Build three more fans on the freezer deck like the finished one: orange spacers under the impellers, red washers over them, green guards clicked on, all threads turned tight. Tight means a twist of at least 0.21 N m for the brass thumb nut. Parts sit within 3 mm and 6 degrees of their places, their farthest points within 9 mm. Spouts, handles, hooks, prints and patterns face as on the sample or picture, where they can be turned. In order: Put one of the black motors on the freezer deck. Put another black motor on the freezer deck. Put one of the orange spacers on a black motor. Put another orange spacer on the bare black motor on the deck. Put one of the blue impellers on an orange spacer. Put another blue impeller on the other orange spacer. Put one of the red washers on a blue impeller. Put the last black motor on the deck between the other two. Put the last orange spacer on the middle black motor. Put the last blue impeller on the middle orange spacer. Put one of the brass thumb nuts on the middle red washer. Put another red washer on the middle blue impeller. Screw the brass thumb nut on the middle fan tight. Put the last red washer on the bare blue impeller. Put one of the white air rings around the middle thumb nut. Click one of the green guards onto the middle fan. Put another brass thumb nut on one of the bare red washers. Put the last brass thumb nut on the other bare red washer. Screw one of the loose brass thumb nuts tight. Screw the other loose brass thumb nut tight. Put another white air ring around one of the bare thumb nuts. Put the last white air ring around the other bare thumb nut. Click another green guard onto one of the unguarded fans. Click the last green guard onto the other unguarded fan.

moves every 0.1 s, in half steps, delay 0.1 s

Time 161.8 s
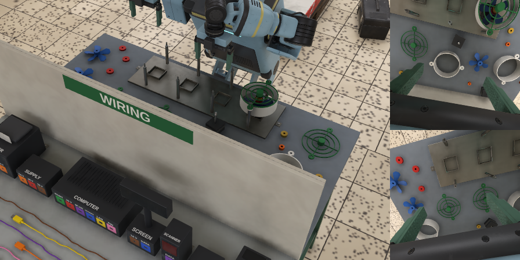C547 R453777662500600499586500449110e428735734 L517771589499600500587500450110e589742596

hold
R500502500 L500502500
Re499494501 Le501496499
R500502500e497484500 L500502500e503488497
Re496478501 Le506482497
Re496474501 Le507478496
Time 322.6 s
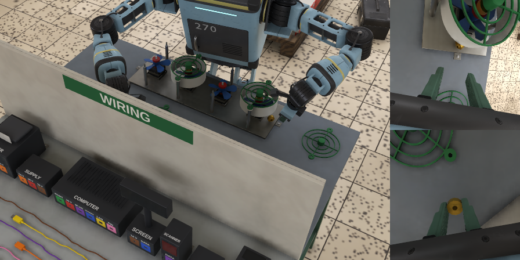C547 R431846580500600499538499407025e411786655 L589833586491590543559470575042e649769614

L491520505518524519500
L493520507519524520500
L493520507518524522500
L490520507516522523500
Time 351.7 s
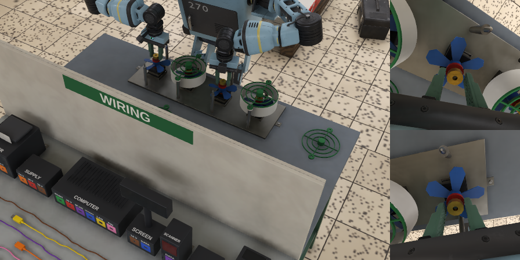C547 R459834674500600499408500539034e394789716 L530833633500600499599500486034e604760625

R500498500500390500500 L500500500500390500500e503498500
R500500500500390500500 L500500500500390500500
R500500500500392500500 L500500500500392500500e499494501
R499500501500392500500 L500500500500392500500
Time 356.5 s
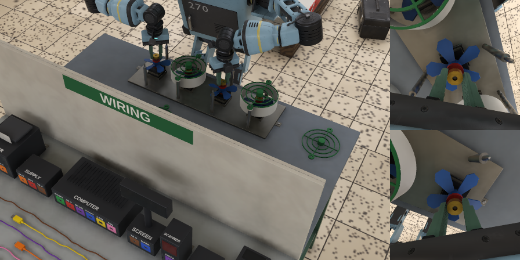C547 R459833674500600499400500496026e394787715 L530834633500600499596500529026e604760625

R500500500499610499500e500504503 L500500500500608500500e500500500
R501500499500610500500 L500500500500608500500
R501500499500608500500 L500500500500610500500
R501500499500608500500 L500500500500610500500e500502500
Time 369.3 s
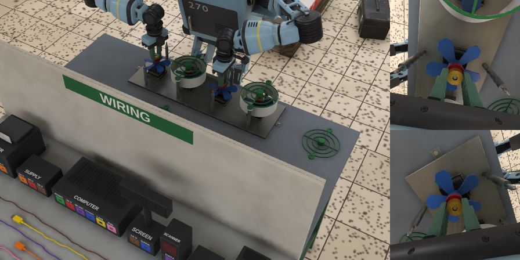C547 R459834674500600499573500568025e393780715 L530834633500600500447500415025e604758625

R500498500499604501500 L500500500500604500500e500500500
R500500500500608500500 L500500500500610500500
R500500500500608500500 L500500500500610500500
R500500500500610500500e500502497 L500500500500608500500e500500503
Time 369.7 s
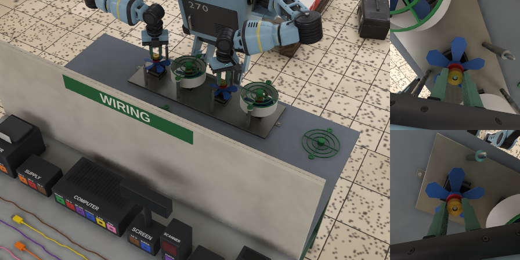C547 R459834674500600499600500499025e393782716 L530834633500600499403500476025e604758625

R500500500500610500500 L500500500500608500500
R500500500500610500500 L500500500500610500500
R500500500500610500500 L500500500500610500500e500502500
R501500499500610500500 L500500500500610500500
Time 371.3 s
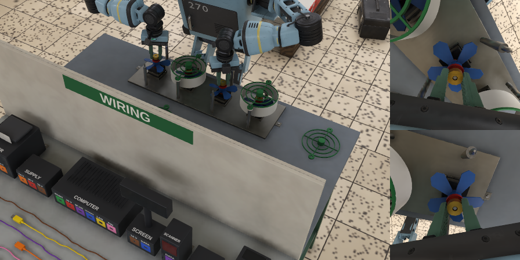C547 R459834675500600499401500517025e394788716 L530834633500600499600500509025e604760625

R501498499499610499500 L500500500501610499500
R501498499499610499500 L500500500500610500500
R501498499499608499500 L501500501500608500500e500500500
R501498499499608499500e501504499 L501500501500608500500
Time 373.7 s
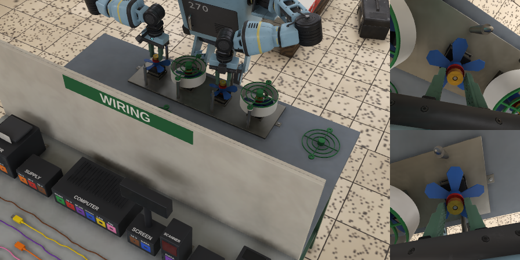C547 R459834674500600499411500546034e394789716 L530834633501600499599499485034e604760625

R500500500499396499500e497486500 L500500500499392501500
R500500500500396500500 L501500501499390501500e501496501
R499500499500396500500 L500500500500390500500
R500500500500396500500 L500498500500392500500
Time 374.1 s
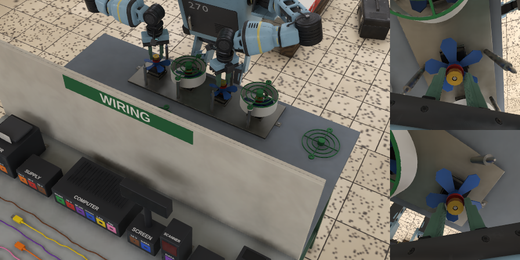C547 R459834674500600499405499469034e394787716 L530834633500600499578500563034e604760625

R499502501500398500500 L500502500500392500500e500496500
R500498500500398500500 L500500500499390501500
R500500500500396500500 L500500500499390501500
R500500500500396500500 L500500500500392500500e501500499
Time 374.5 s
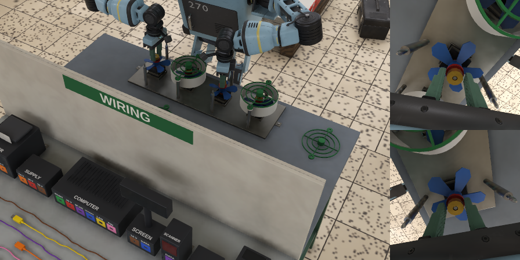C547 R459834674500600499454499411034e394785716 L530834633500600499507501600034e604759625

R500498500500396500500e499490499 L500500500500392500500
R500500500500396500500 L499500501500390500500
R499498499500396500500 L497498500499390501500
R499502501503396500500 L500502500500392500500e500494500
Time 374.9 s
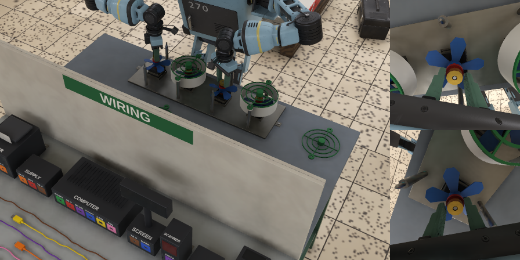C547 R459834674500600498530498405034e393784716 L530834633500600499432501573034e604759625

R500500500500396500500 L500500500500392500500
R500500500500396500500 L500498500500390500500
R500500500500396500500e500490497 L501500501500390500500e500498500
R501500499500396500500 L500500500500390500500
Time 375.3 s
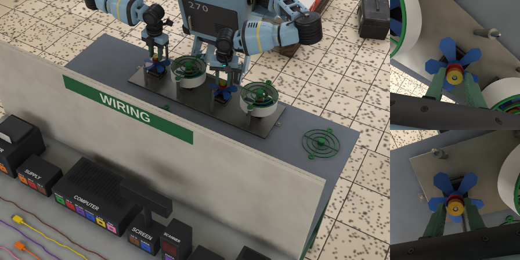C547 R459834674500600499589500454034e393783716 L530834633500600499400500500034e604759625

R500500500500396500500 L500500500500392500500
R500500500500396500500 L500500500500392500500e500498500
R500500500500400500500 L500500500500394500500
R500500500500432500500 L500500500500428500500
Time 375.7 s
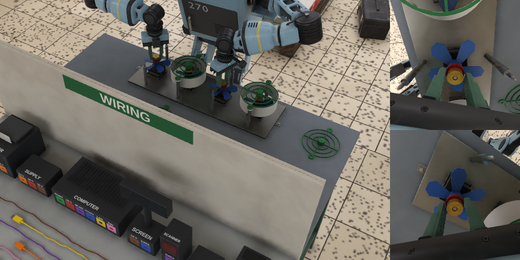C547 R459834674500600499596500529034e393781715 L530834633500600499432500427034e604758625

R500500500500472500500 L500500500500470500500
hold
R500500500500500500483 L500500500500500500483
hold
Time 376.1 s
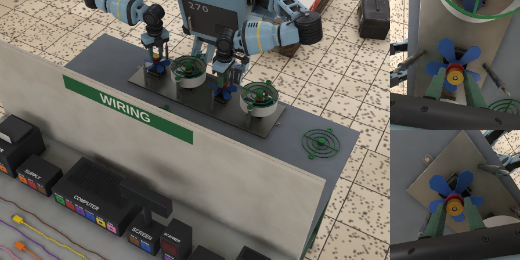C547 R459834674500600499587500549034e393781715 L530834633500600499450500413034e604759625

hold
hold
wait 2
R500500500500544500500e500494500 L500500500500546500500e499494501
R500500500500590500500 L500500500500592500500
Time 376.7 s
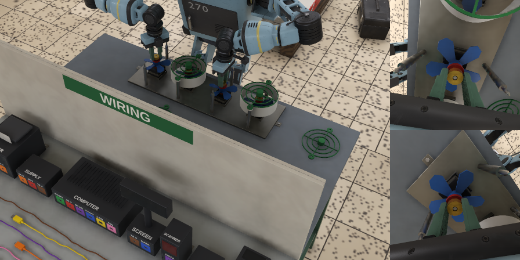C547 R459834674500600499587500549025e393781715 L530834633500600499450500413026e604759625

R500500500500606500500 L500500500500606500500
R500500500500606500500 L500500500500608500500e500500500
R500500500500604500500 L500500500500608500500
R500500500500606500500 L500500500500608500500
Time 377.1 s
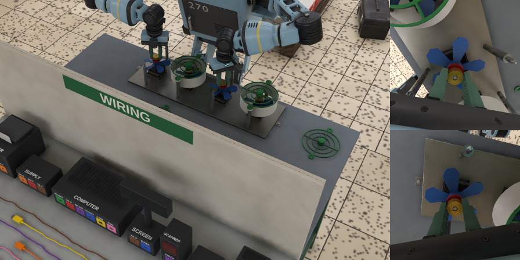C547 R459834674500600499598499479025e393782716 L530834633500600499405500470026e604758625

R500500500501606501500 L500500500500608500500e500502500
R500500500501606501500 L500500500500608500500
R500500500500606500500e501502499 L500500500500608500500
R500500500500606500500 L500500500500610500500e500500500
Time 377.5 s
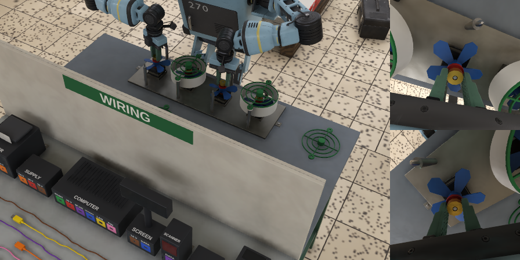C547 R459834674500600499553499415025e393784716 L530834633500600499412501548026e604759625

R500500500500606500500 L500500500500610500500
R500500500500606500500 L499500501500608500500
R500500500500606500500 L499500501500608500500e497498500
R500500500500606500500 L499500501500608500500
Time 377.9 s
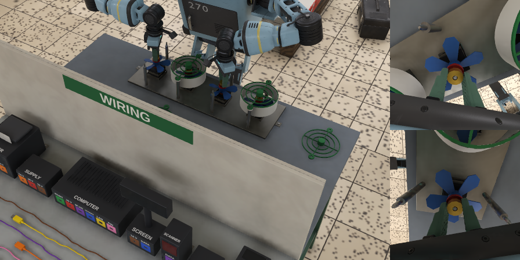C547 R459834674500600499477499403025e393785716 L531834633500600499475501597026e604760625

R500500500500606500500e500502500 L499500501500608500500
R500500500500606500500 L500500500500608500500
R501500501500606500500 L500500500501608501500e499502501
R501500501500602500500 L500500500501608499500
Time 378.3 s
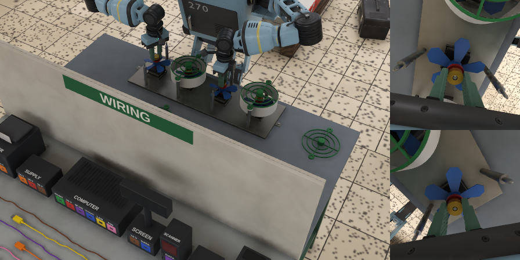C547 R459834674500600499414499449025e394786716 L530834633500600499554501584026e604760625

R500500500500590500500 L499500501500610500500
R501500499499576499500 L499500501500606500500e500500500
R501500499500568500500 L501500501500590500500
R501500499500566500500 L500500500500576500500
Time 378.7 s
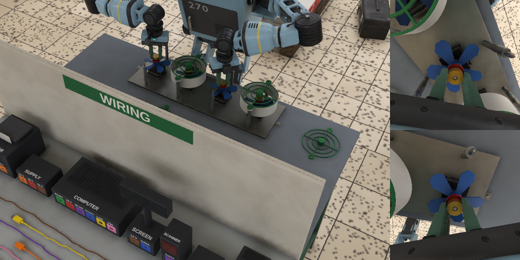C547 R459835674500600499401500514025e394788716 L530834633500600499598500519026e604760625

R501500501499566499500 L500500500501568499500
R500500500499566499500 L500500500501566499500e499500499
R501500499499566499500e499500499 L501500501500566500500
R500500500500492500500 L500500500500492500500
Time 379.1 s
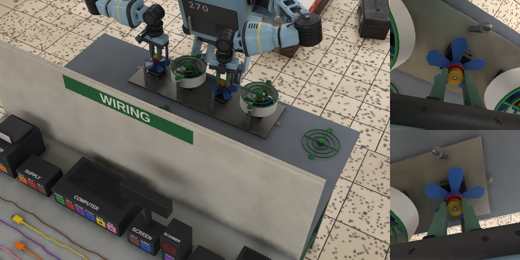C547 R459835675500600499420500559025e394790716 L530835633501600499594499466026e604760625

hold
hold
hold
hold
R500500500500512500500 L500500500500514500500
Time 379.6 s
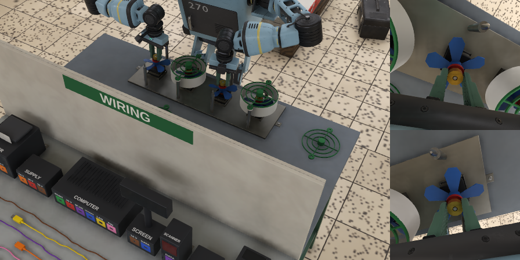C547 R459835674500600499418500557025e394789716 L530835633500600499595499469026e604761625

R500500500500526500500 L500500500500528500500
R500500500500522500500 L500500500500522500500
hold
hold
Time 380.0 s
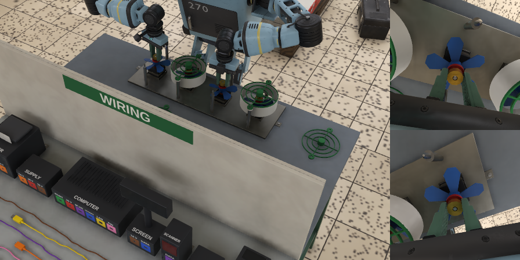C547 R459835675500600499425500566025e394790716 L530835633500600499590500457026e604761625

L500500500500516500500
L500500500500528500500
L500500500500522500500
hold
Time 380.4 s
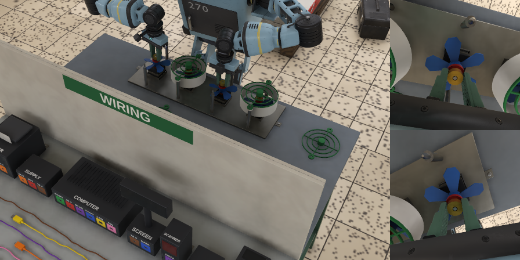C547 R459835675500600499425500566025e394790716 L530835633500600499585500448026e604761625

hold
L500500500500516500500
L500500500500528500500e496492501
L500500500500520500500
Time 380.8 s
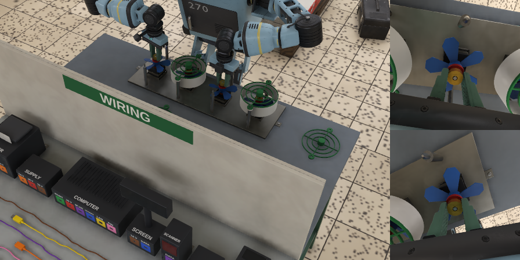C547 R459835675500600499425500567025e394790716 L530835633500600499581500441025e604762625

L500500500500508500500
hold
hold
L500500500500516500500
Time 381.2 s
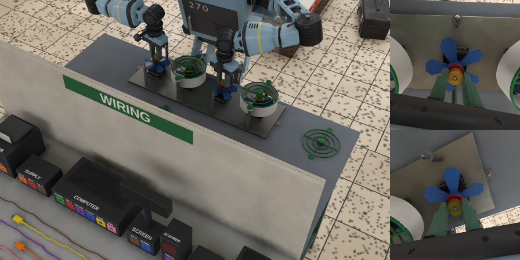C547 R459835675500600499426500567025e394789716 L530835633500600499575499434025e604760625

L500500500500530500500
L500500500500522500500
hold
hold
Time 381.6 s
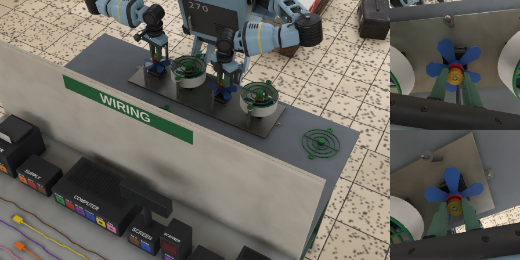C547 R459835675500600499426500567025e394789716 L530835633500600499566499425025e604761625

R500500500500502500515 L500500500500504500515
hold
hold
hold
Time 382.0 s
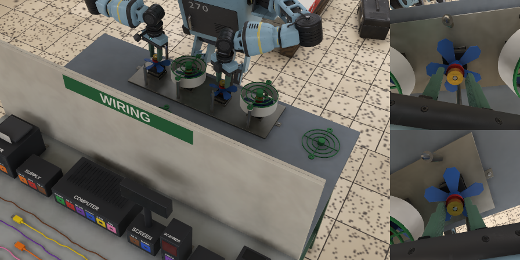C547 R459835674500600499426500567040e394789716 L530835633500600499565499424040e604761625

R500500500500506500500 L500500500500492500500
R500500500500532500500 L500500500500460500500
R500500500500560500500 L500500500499424499500
R500500500500574500500 L500500500500408500500e497496500
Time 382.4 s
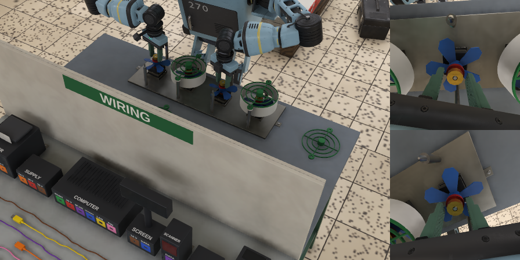C547 R459834674500600499433501575040e394790716 L530835633500600499574500432040e604761625

R500500500500578500500 L500500500500404500500
R501500501500576500500 L500500500500404500500
R501498501500570500500 L500500500500404500500e500500500
R500488500500544500500 L500500500500404500500
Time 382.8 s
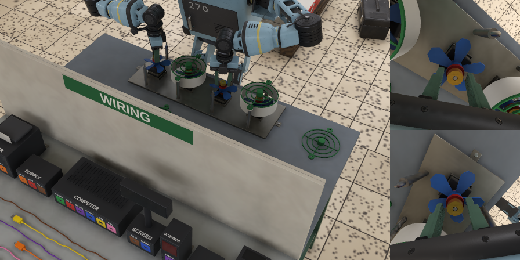C547 R459834675500600499484501599040e395792716 L530835633501600499600499497040e604761625

R497476497500518500486 L500498500499404501500e499494501
R485460492500508500500 L500500500499404501500
R465450483500512500500e486448511 L500500500500406500500
R439454473500522500500e478446526 L500500500500406500500
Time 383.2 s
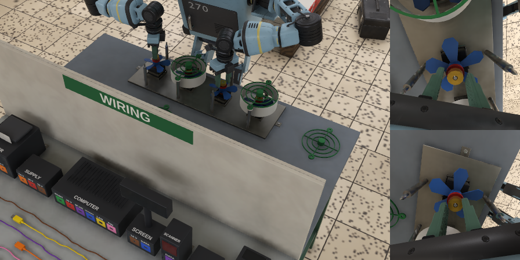C547 R457829674500600499506501600026e394790716 L530834633500600499577501564040e604760625

R418466462500530500500e478466535 L500498500500410500500
R408482458500534500500 L499488501500444500500
R405488455500536500500 L496470496500480500486
R405498455500536500500 L485452481500488500500
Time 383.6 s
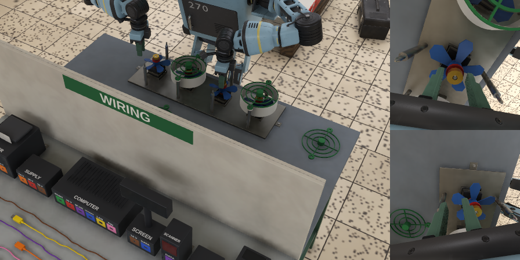C547 R441822667500600499527501596026e390782723 L530833633500600499528501596040e604759625

R405506455499536501500 L469442461500482500500
R405512455499536501500 L449452438500474500500
R406516456500536500500 L436472420500468500500e438482490
R406520456500534500500 L430494415500464500500
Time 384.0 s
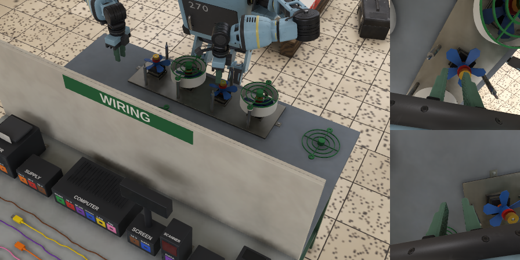C547 R420822657500600499552501586026e388781726 L524823625500600499514501599026e599755624

R406524456499534501500 L430510412500462500500
R409528456499534501500 L432526413500462500500
R409528456499534501500 L433532415497462500500
R411530455500534500500 L433538417497464500500
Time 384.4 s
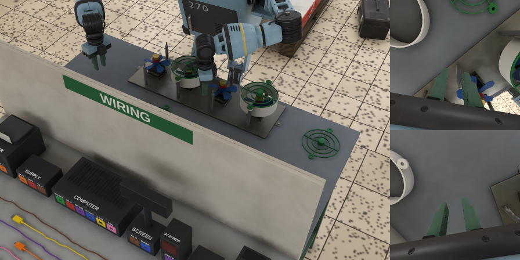C547 R400827648501600499572500569026e389782724 L509824606501600500486500599026e582757622

R412532457501534501500 L434544419499464501500
R420530460500530503500 L440544425499468501500
R432528466499526501500 L448542433497472500500
R451520475499520501500 L462532451497480500500
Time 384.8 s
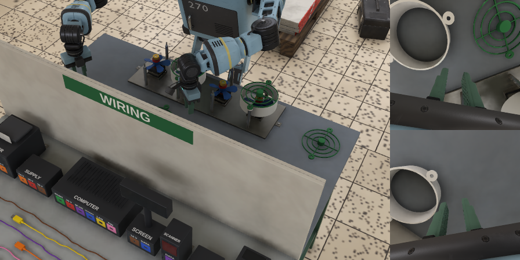C547 R380834639501600500587499549026e394783715 L495832588501600500460500592026e562765622

R471512484499512501500 L475522468499486501500
R486506491499506501500 L489510486
L499504496
hold
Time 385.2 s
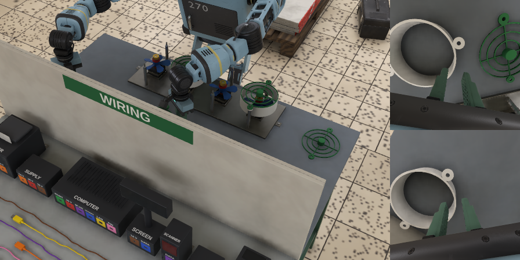C547 R373837636501600499592499539026e398783709 L489836581500600500450500587026e551771626

hold
R500512500 L499514499
R501528499 L499528499
R501546499 L500548500
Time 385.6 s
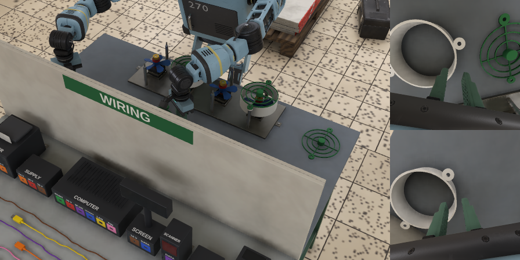C547 R373838636501600499592499539026e398784709 L489837580500600499450501587026e551771626

R501554499501498501500 L500556500
R501552499 L500552500
R501542499 L500540500
R500526500 L500528500
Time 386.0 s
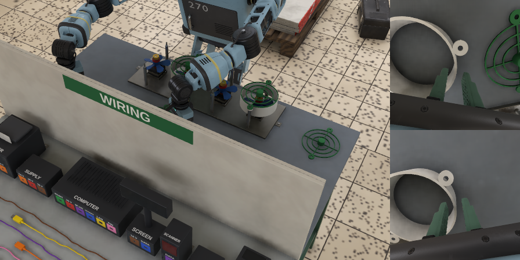C547 R373849635501600500592499540026e400788707 L489848580500600499450501587026e549778626

R500516500 L500518500
R500508500
hold
hold
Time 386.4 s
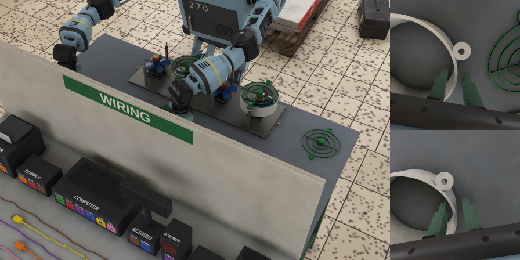C547 R373853635500600500592500540026e401790707 L489853580500600499450501587026e548780627

R500498500500500500474 L500500500500500500474
hold
hold
hold
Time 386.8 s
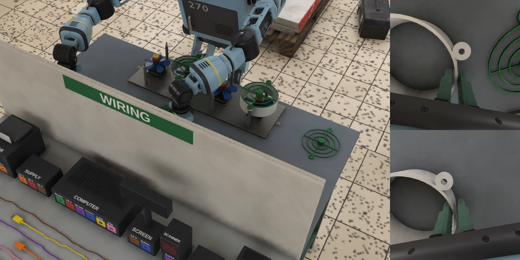C547 R373853635500600500592500540005e401790707 L489853580500600499450501587004e548780627

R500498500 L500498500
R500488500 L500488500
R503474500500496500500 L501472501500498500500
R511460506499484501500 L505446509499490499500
